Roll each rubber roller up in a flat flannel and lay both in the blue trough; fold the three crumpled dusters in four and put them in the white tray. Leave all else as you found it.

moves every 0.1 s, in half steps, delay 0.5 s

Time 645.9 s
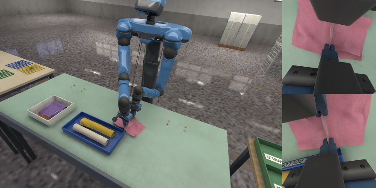C536 R486697423505599511584502446004e475641495 L497697439485593467416505553003e554678512

R500484500e500476500 L500484500e503476503
hold
hold
hold
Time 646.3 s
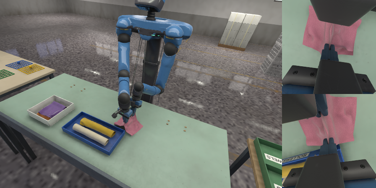C536 R486688423505599511584502446004e475634495 L497688439485593467416505553003e554671511

hold
R498488501494502502500 L498490501494502502500
R494476502490504503500 L496482499489504504500
R493468504487506506500 L496480499487506506500
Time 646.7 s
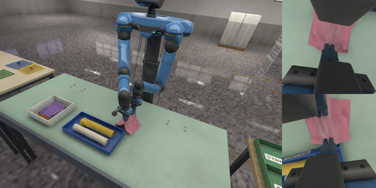C536 R487685423505599511584502446004e475629495 L497685439485593467416505553003e554665512

R490466503485506507500 L496478501487506506500
R490466503485506507500 L496476499485506505500
R490468503485508507500 L495476497483508506500
R489468506485512505500 L495478497483512506500
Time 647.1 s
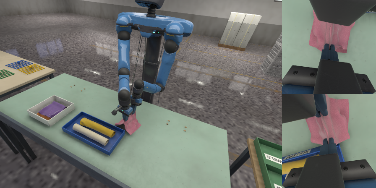C536 R486683422504600508583501445004e475630496 L497683439484592465416506554003e554665512

R488468508483516506500 L495480497481516506500
R486468509480518504500 L493480498480518504500
R487470511480520504500 L495480497480520502500
R488474508482518502500 L496484499482518502500
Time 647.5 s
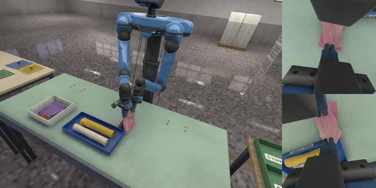C536 R484676423499600497581499441004e475636501 L496678439478587456418508557003e556666515

R490480508485514501500 L497486497484514503500
R495488504492510501500 L497492499490508501500
R498496501
hold
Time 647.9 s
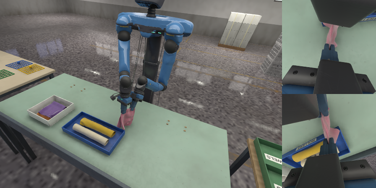C536 R481669425495598483573492432004e475642507 L494674438469579447426514565003e560667519

hold
hold
hold
hold
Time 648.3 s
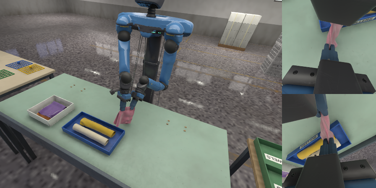C536 R480665426492596475566486426004e475646511 L494672438463573443431520570003e564667522

hold
hold
R493496504495510497500 L495496497497510497500
R484490509490520495500 L491490497492520494500
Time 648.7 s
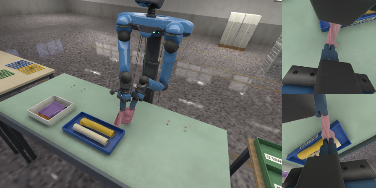C536 R479665426492597475566487426004e475646511 L494672438463573443431520570003e564667522

R479488513487524492500 L488486495489526491500
R477486514486528490500 L488486495486530490500
R475486514486530488500 L485486494486530490500
R475488514486530488500 L485484494484530490500
R473490515486530488500 L485486494484530488500
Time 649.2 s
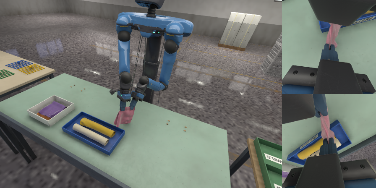C536 R479665426492596474564485424004e474646511 L493671438462573443434522572003e563667522

R473492515486530488500 L483486493484528488500
R473496513486528488500 L479486494486528488500
R470498512486528490500 L477486495485528486500
R468498512486528488500 L473488494485528486500
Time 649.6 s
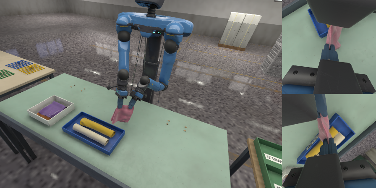C536 R475662429493594466548474416004e472650517 L491669437456571445450532580003e562667521

R468498512485528486500 L468486493485526486500
R466498513485528486500 L467486494484526484500
R465498516485528486500 L465486495484528484500
R467498515485526486500 L465486495487528485500
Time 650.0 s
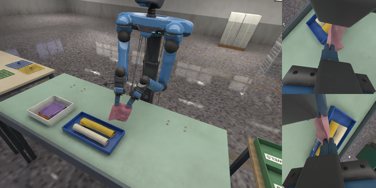C536 R468660432493590457523459412004e469654523 L487665435450569447475547585003e560667518

R468498512486524488500 L465488497487526487500
R470498512487522487500 L468490498488522489500
R474496511487520487500 L470490497488520489500
R480498509489518491500 L476490497489518491500
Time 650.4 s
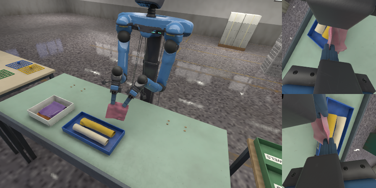C536 R462660435491586450502449414004e467658529 L481663434447568450495557582003e556666513

R484498507491514492500 L480492498492514494500
R491498505 L489496499497508497500
R497500503499502498500
R500500500
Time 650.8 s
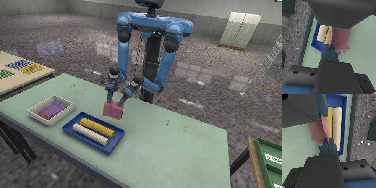C536 R454660438489581442480441422004e464661536 L473660432445569453518564574003e550664508

hold
hold
hold
hold
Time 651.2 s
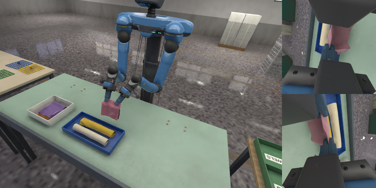C536 R450659440488577437466438429004e464662540 L468659432443569455531568567003e547663505

hold
hold
hold
hold
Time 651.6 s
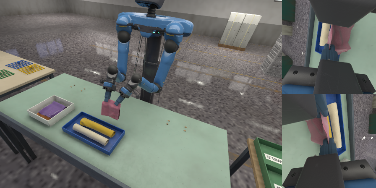C536 R450659440488577438466438429004e464662540 L468659432443569456531568567003e547663505

hold
hold
hold
B500496500
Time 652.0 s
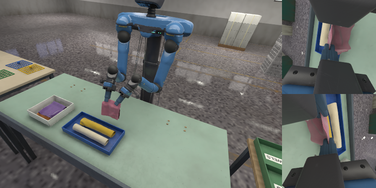C536 R450659440488577438466438429004e464662540 L468659432443569456531568567003e547663505

B500489500
B500482500
B500475500
B500468500
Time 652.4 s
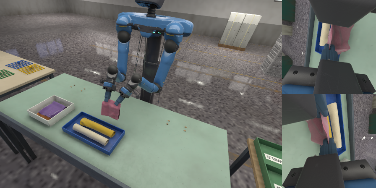C536 R450659440488577438466438429004e464662540 L468659432443569456531568567003e547663505

B500462500
B500457499
B500452499
B500448500
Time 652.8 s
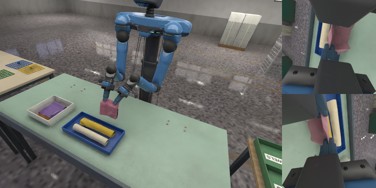C536 R445659442488577438466438429004e460662541 L463659434443569456530568567003e543663507

B500444500
B500441500
B500440500
B499438499
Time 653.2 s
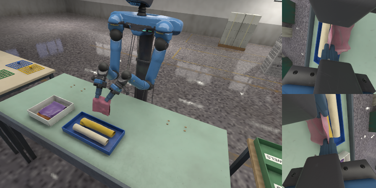C536 R429659449488577438466438429004e445662548 L447659442443569456531568567003e528663514

B499438499
B500439500
B500440500
B500442499
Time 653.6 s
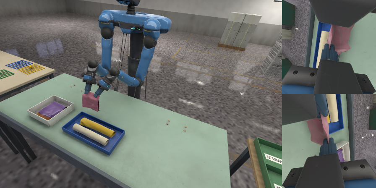C536 R406659460488577438466438429004e423662559 L423659452443569456531568567003e506663524

B500446499
B500449500
B500453500
B500458500
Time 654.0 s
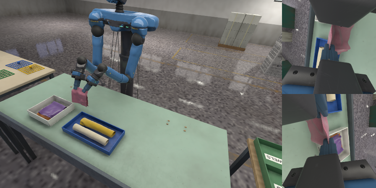C536 R380659472488577438466438429004e398662571 L398659464443569456531568567003e481663536

B500465500
B500471500
B500478500
B500484500
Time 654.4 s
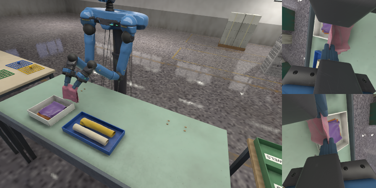C536 R361659481488577438466438430004e375662581 L379659473443570456531568567003e458663546

B500491499
hold
hold
hold
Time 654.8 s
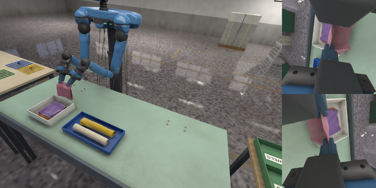C536 R345659489488577438466438430004e361662588 L362659481443570456531568567003e444663553

hold
hold
hold
hold
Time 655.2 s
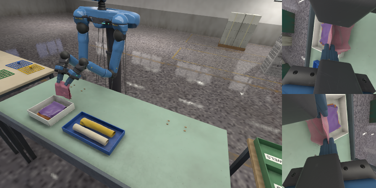C536 R342659490488577438466438430004e356662590 L359659482443570456531568567003e439663555

hold
hold
hold
R490494482 L492494482
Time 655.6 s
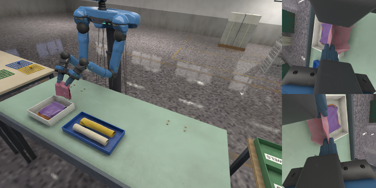C536 R342659490488577438466438430004e357662590 L360659482443569456531568567003e440663555

R481490462498500501500 L481490462498500501500
R476488447 L474488447
R474486439498500501500 L474488439498500501500
R471486438498500501500 L473486437496498501500
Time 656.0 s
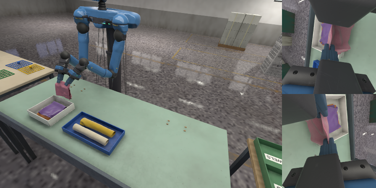C536 R342659490488577438466438430004e356662590 L360659482443569456531568567003e439663555

R471486438496498501500 L472486440
R473488442 L473488442496500501500
R473490444496500501500 L475490443496500501500
R473496444496500501500 L476496445496500501500
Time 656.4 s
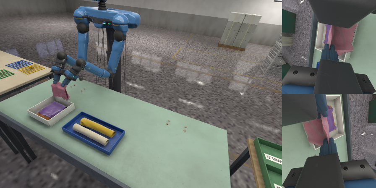C536 R338657481488577437466437430004e355659584 L356657473443569455531568566003e435661550

R474500445496500501500 L474500445496500501500
R476502445494500502500 L476504445496500501500
R476504445494500502500 L476506445496500501500
R475508449494500502500 L477508449494500502500
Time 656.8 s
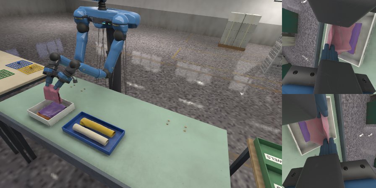C536 R332655467488576436467436431004e351654572 L349654459443568454530570565003e429656540

R477508455 L479508454
R481510462496502501500 L481508462497500503500
R488510470 L486510471
R491514480 L491516480
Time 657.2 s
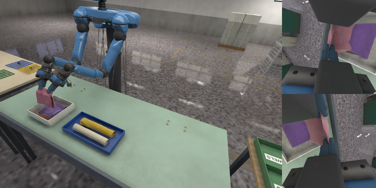C536 R326655455487574434468434432004e349648565 L344655447442566452529572563003e424650532

R493518485 L493516485
R494522489 L494520489
R495522491 L497522490
R497520490 L498522492
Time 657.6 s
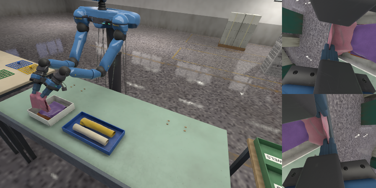C536 R321657446486572432468432434004e346642559 L339656438441564451528573562003e421645526

R498516494 L498516494
R499508498 L499508496
hold
hold
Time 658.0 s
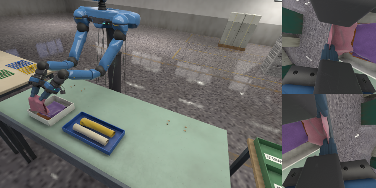C536 R320661442486572432468432434004e345641557 L338661434441564450528574561003e420643524

hold
hold
L499500503
hold
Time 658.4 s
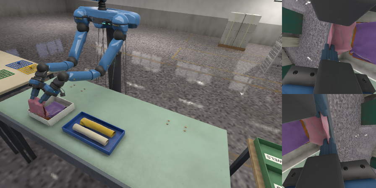C536 R319665440486572432468432434004e345640556 L337664432441564450528574561003e419642524

hold
hold
hold
hold
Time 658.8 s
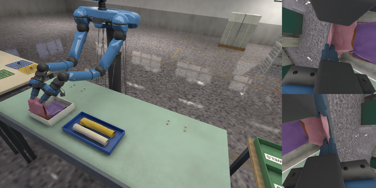C536 R319665440486572432468432434004e345640556 L337664432441564450528574561003e419642524

R502502506 L502502508
R506504513 L506504513
R507506515502500499500 L506504513501500497500
R506506511 L506506511
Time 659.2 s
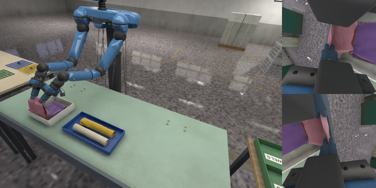C536 R319665440486572432468432434004e345640556 L337664433441564450528574561003e419642524

R501508502502500499500 L501508502502500499500
R498510492504500499500 L496510493504500499500
R494510489 L494510489
R495512491 L497512490
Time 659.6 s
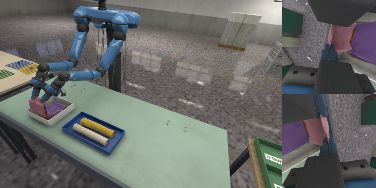C536 R320666442486572432468432434004e346641557 L338665434441564450528574562003e420643525

R499510498 L499510496
R501508504 L501508504
R504510507 L503510510
R506510511 L506510511500500500500
